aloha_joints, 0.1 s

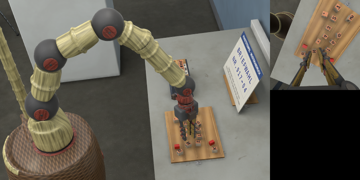R joints 15 23 36 90 0 31 66, 565 -145 73, 0 0 -100, 99 15 0, 26. Torso joints 278. Camera 6 -1232 1385, 24 73 -64, 90 -41 -13
[0.269, 0.400, 0.635, 1.564, 0.008, 0.540, 1.144, 0.20, 0.278]

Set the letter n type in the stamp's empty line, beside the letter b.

[0.276, 0.417, 0.643, 1.556, -0.008, 0.524, 1.254, 0.20, 0.278]
